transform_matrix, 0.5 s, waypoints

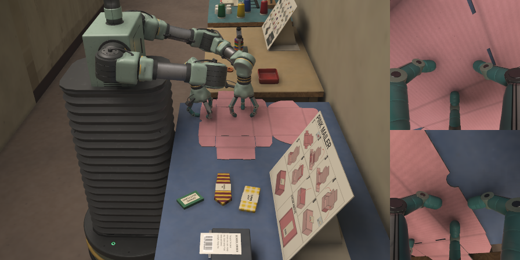R 352 83 5, 19 0 -98, -49 87 -10, 44, tips 0 -30 132, 26 15 132, -26 15 132. L 523 96 15, 0 -1 -100, 0 100 -1, 67, tips 0 41 144, 36 -22 144, -36 -21 144. Base. Camera 433 -1546 980, -7 84 -54, 100 6 -4
right matrix: -0.851 -0.490 0.191 0.352 -0.499 0.866 0.000 0.083 -0.165 -0.096 -0.982 0.005; gripper: 0.044; thumb: 0.000 -0.030 0.132; index: 0.026 0.015 0.132; middle: -0.026 0.015 0.132
left matrix: -1.000 0.001 0.003 0.523 0.001 1.000 -0.008 0.096 -0.003 -0.008 -1.000 0.015; gripper: 0.067; thumb: 0.000 0.041 0.144; index: 0.036 -0.022 0.144; middle: -0.036 -0.021 0.144
base: 0.000 0.000 0.000

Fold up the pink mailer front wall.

right matrix: -0.850 -0.490 0.192 0.371 -0.499 0.867 0.000 0.083 -0.166 -0.096 -0.981 0.004; gripper: 0.036; index: 0.026 0.015 0.133; middle: -0.026 0.015 0.133
left matrix: -1.000 0.000 0.000 0.514 0.000 1.000 -0.003 0.096 0.000 -0.003 -1.000 -0.003; gripper: 0.071; thumb: 0.000 0.043 0.145; index: 0.034 -0.025 0.146; middle: -0.040 -0.023 0.146
